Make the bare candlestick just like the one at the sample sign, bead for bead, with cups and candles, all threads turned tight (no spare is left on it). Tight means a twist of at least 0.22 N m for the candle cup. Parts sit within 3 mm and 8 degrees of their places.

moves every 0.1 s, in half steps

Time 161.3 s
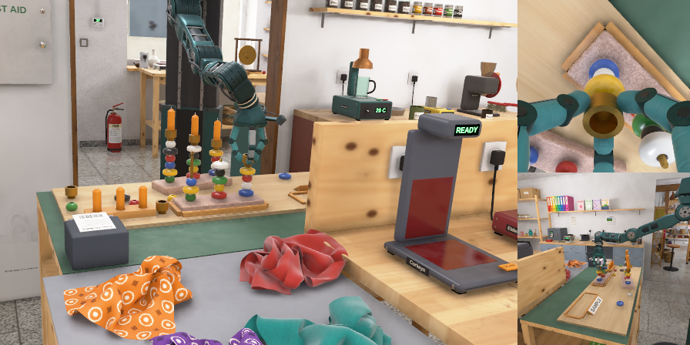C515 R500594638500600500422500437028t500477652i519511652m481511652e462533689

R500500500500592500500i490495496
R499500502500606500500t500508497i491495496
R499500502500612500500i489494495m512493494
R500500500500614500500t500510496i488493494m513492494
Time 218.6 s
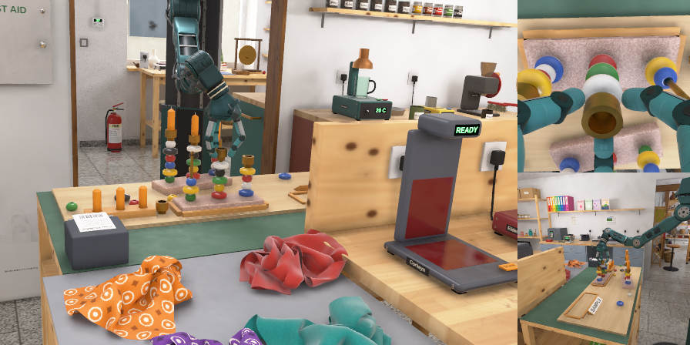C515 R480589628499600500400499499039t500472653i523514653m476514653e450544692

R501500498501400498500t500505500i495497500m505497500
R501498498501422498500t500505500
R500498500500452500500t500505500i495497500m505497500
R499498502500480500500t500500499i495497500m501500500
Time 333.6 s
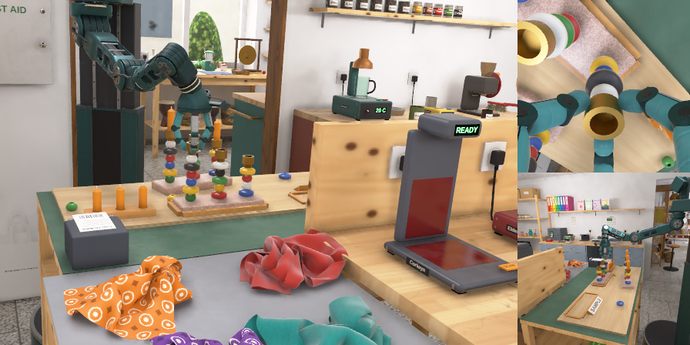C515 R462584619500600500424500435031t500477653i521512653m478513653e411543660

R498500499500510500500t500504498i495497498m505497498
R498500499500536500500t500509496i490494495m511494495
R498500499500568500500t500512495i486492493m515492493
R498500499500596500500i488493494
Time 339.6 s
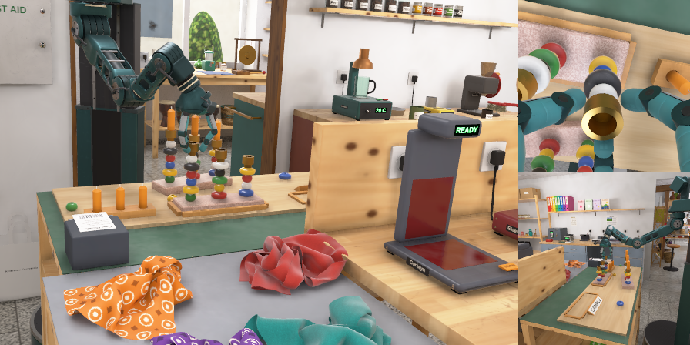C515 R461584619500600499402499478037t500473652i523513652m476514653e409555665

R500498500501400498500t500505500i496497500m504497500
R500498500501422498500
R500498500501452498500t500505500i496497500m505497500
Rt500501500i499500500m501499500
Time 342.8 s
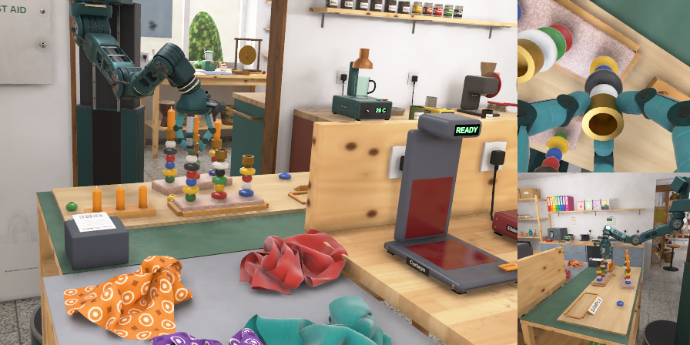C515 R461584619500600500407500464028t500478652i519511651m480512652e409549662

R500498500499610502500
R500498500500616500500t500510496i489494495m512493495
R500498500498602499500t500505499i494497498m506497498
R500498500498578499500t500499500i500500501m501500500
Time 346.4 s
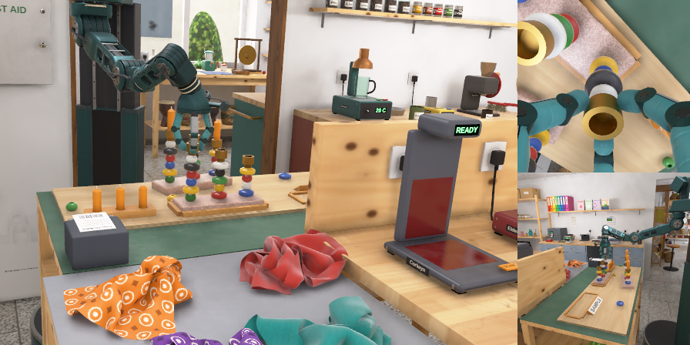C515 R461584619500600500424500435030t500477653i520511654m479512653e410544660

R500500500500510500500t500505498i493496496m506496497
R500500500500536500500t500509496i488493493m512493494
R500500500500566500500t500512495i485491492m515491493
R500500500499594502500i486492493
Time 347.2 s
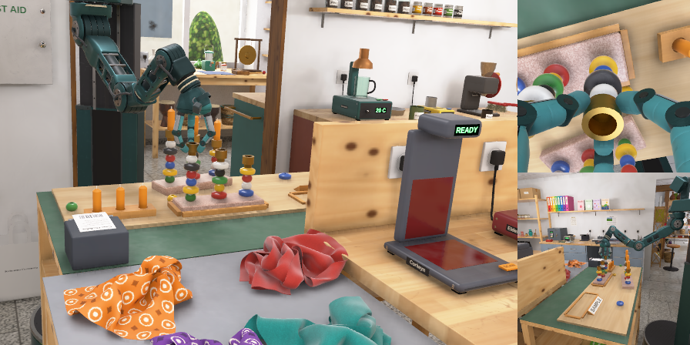C515 R461584619500600500407500538029t500477652i518511652m479512652e409560669

R502498501498548499500t500499500i501500500
R502498501498520499500t500498500i501501500m499501500
R500500500499490502500t500497500i501501499m499501500
R500500500500462503500t500497500i502501499m498501500
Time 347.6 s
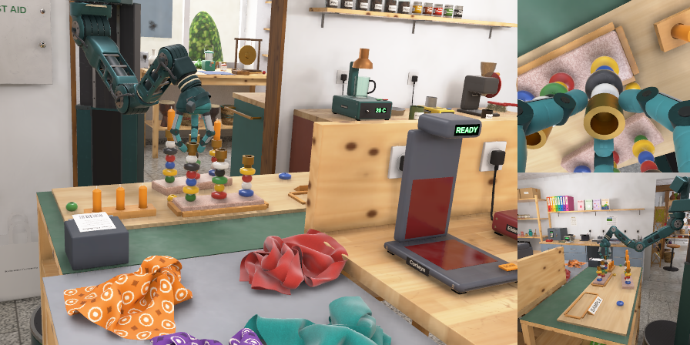C515 R461584619500600499411500545034t500475652i521512652m478513653e410562671

R500500500502432501500
R498500499500406500500
R498502499500390500500i501501500
R498500499501386498500m501500500
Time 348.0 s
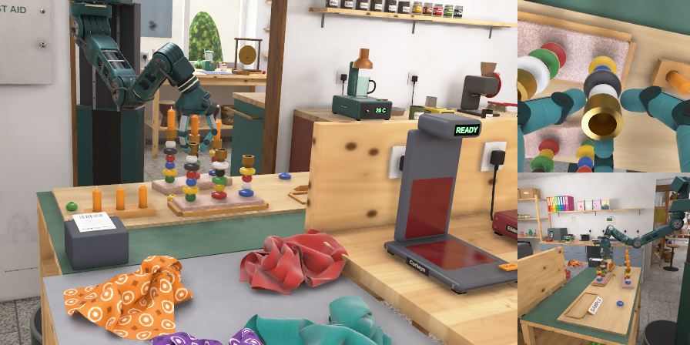C515 R461585619499600499402499478037t500473652i522513652m476514653e409556665

R500498500501400498500t500504501i497498501m505497500
R500498500501422498500
R502500501501452498500t500505500i496498500m505497500
R500500500500480500500t500501500i495497500m501500500
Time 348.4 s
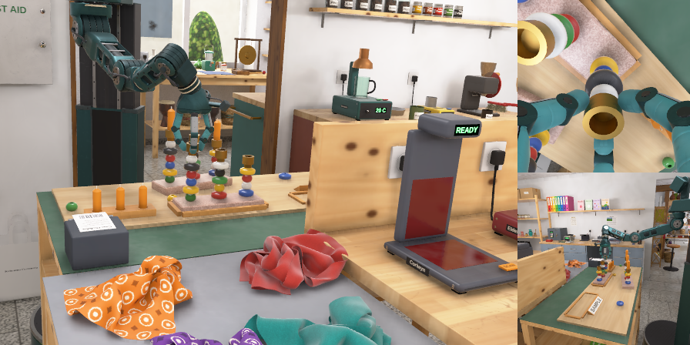C515 R461584619501600500423500436031t500476653i520512653m479512653e410544660

Rt500504498i496497498m505497497
R500500500t500508497i491495496m510494495
Rt500510496i490494494m512493494
R500498500500510500500t500514494i484491491m518490491
R500498500500528500500t500520490i476486485m525485485
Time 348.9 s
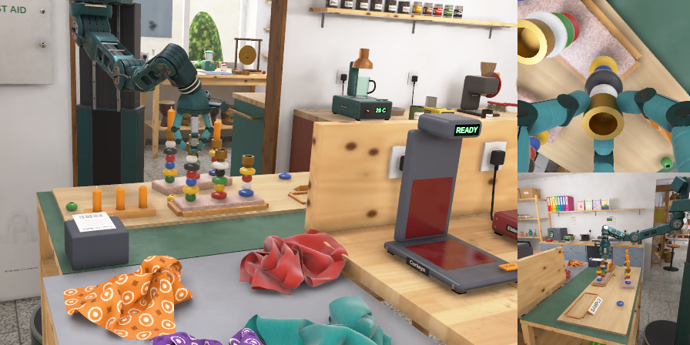C515 R461584619500600500423500436028t500478652i519511652m480511652e410544660

R500498500500550500500t500519491i477487487m524486486
R500498500500570500500i478488487
R500498500500582500500
R500498500498586499500
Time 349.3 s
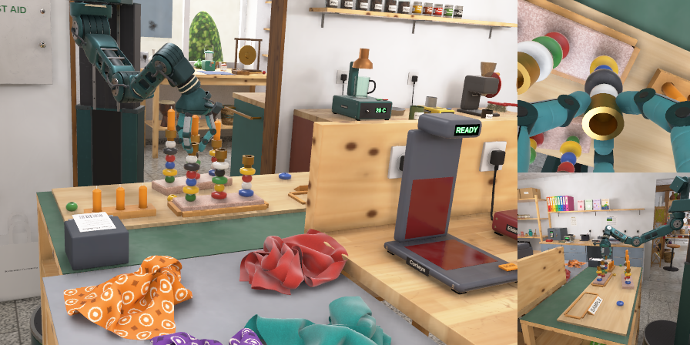C515 R461585619500600500405500470027t500478652i518511652m481511652e409554664

R500498500498586499500
R500498500500586500500
R500498500500576500500
R500498500499560502500t500519491i477487486m525486485
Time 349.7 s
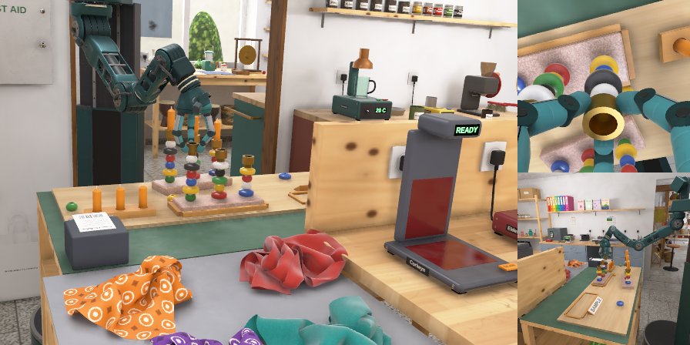C515 R461585619500600500407500536027t500478652i518511652m480511652e409561669

R500498500499536502500t500521489i474485483m528484482
R500498500500516500500t500524488i471484481m530483480
Rt500525487i470483480m531482479
hold
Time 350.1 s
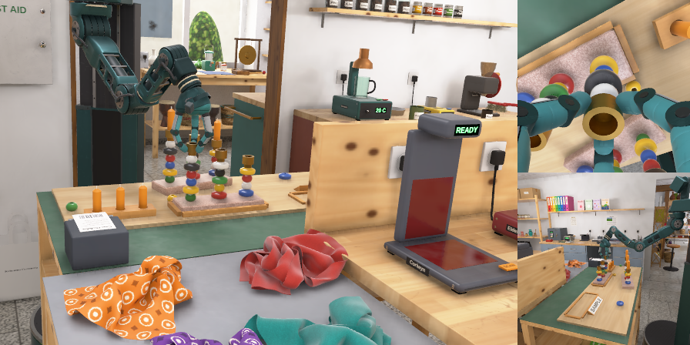C515 R461585619500600500414500551026t500479652i518510652m481511652e410562671

Rt500523488i471484481m530483480
R500498500500502500500t500512495i485492492m515491492
R500498500500504500500t500499500i500500501m500500501
Ri501500500m499500500
Rt500499500i501501500m499501500
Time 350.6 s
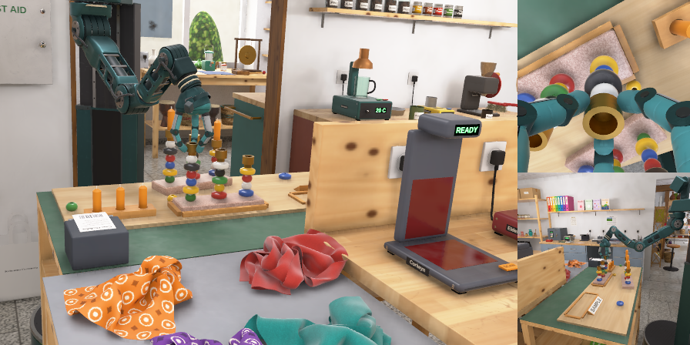C515 R461584619500600500415500552030t500477652i520511653m479512653e410562671

R500500500499502502500t500498500i501501499m499501499
Rt500497499i502501499m498501499
Rt500496500i504502500m497502500
hold
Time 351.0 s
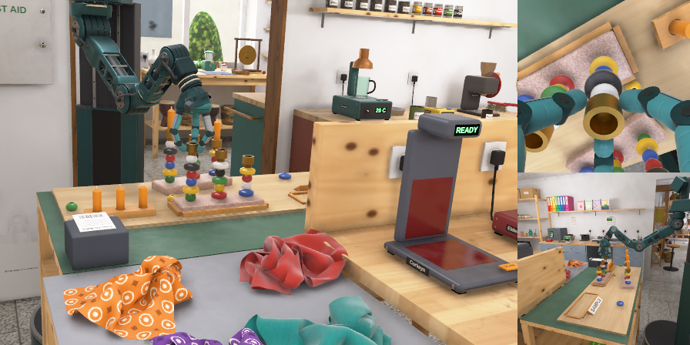C515 R461584619500600499415500553036t500474652i522513652m477513652e410562671

Ri502501500m499500500
R500500500500488500500
R500500500500470500500
R500500500500446500500
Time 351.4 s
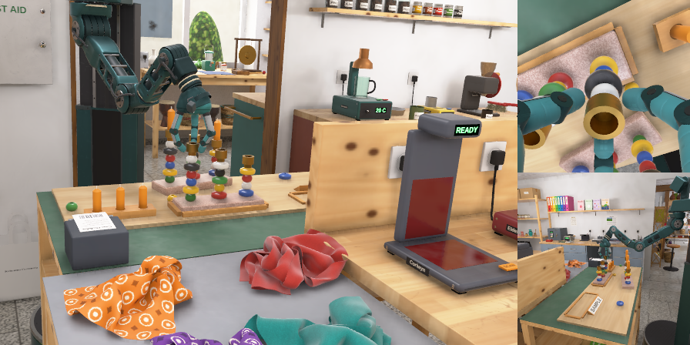C515 R461584619500600499410500544039t500472652i524514652m476514652e410561670

R500500500501424498500
R500500500501412498500
R498498499500408500500
R500498500500418500500t500505500i497498500m504498500
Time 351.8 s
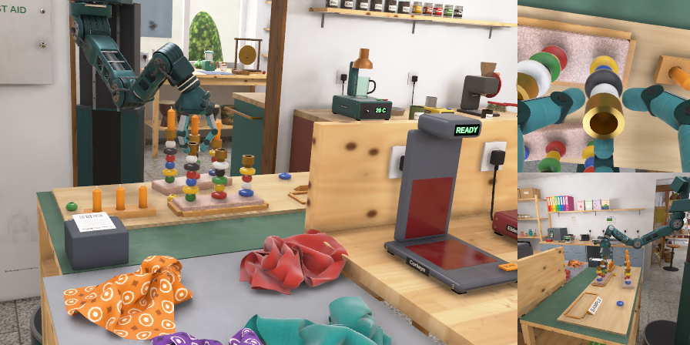C515 R461584619500600500400500494039t500472652i524514652m476514652e409555665

R501498498501438498500
R500500500501462498500t500505500i497498500m504498500
Rt500505500i496498500m501500500
R500500500500508500500t500500499
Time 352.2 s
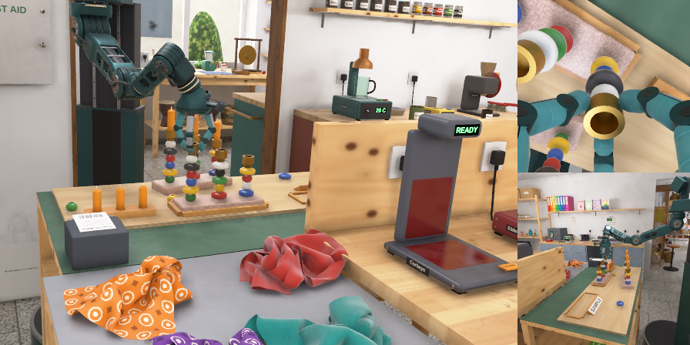C515 R461584619501600500410500456031t500477653i521512652m479512653e409550662

R498500499500530500500t500501499i499500500m502499499
R498500499500554500500t500511495i488493494m515491493
R500500500502574501500t500521490i477487486m526485485
R500500500500588500500t500527486i471483480m531482479
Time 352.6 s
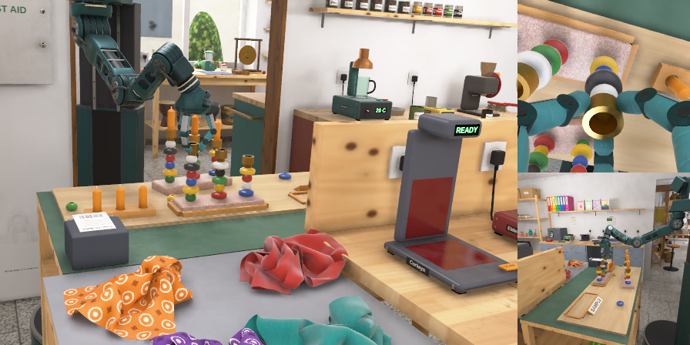C515 R461584619500600500402500482029t500478652i519511652m479512652e408555665

R500498500500592500500
R500498500500580500500
R500498500499562502500m530482480
R499498502497540500500t500524487
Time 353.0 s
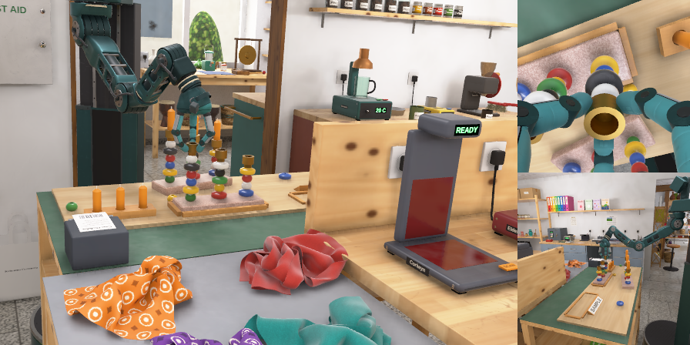C515 R461584619500600500410500544026t500480652i519511651m480511652e410561670

hold
R500498500500506500500
hold
Rt500523488i473484482m529483481
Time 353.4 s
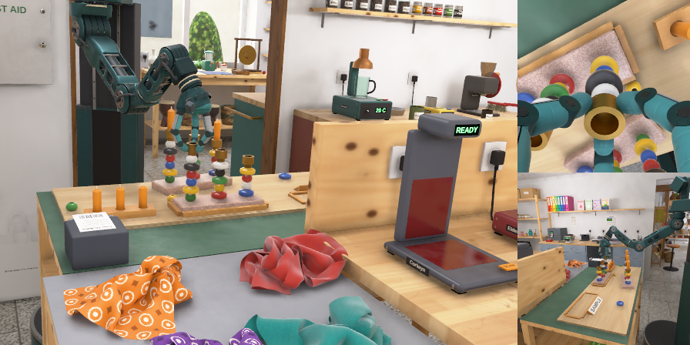C515 R461584619500600500414500551026t500480652i519511651m480511652e410562671

Rt500511495i486492493m515491493
R500498500500506500500t500499500i499500500m501500500
Ri501500500m499500500
Rt500499500i501501500m499501500
Rt500499499i501501499m499501499
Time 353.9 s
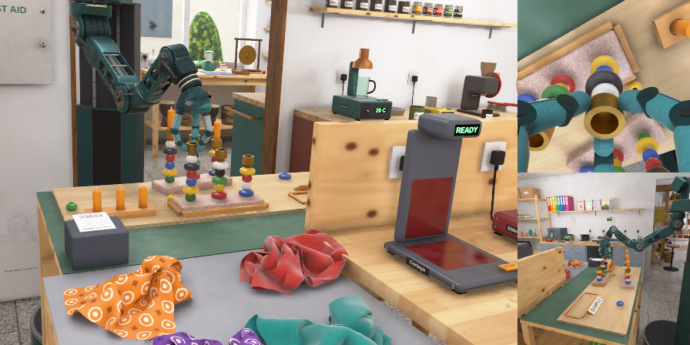C515 R461584619500600500415500553032t500477652i521512652m478513652e410562671

Rt500497499i502501499m498501499
Rt500497500i503501500
R499500502i502501500
Rt500498501i501501501
R497482500t500498501i501501501m499500501
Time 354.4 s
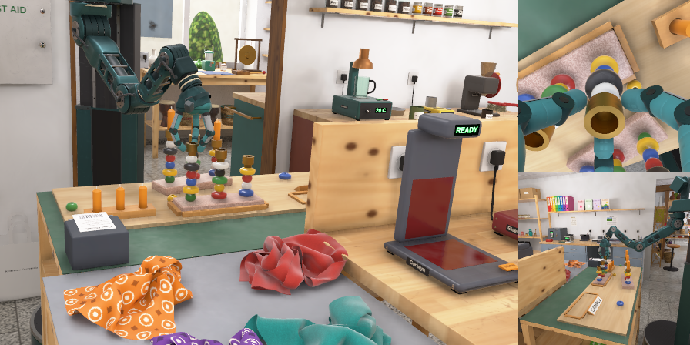C515 R461584619500600500415500553037t500474652i523513652m476514652e410562671

R494452498500498500500t500498501
R471448485t500498500
R437474470500502500500t500501500
R413508459i499499500m501499500
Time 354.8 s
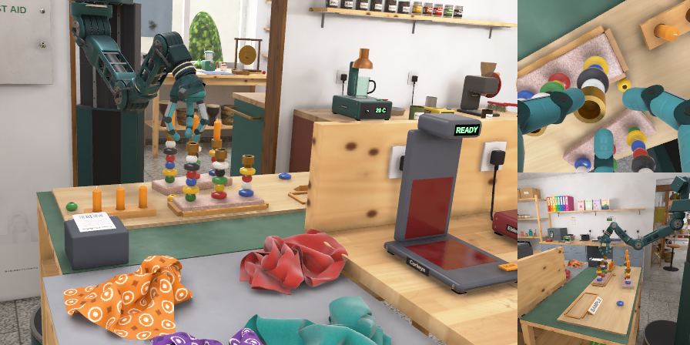C515 R455576616500600499415500553039t500472652i524514652m476514652e408559667

R407530456502504501500t500507498i492496497m508495497
R410540456t500502500i498499500m502499500
R413544459500504500500t500504499i495497499m505497499
R414544460500504500500t500509497i490494496m511494496
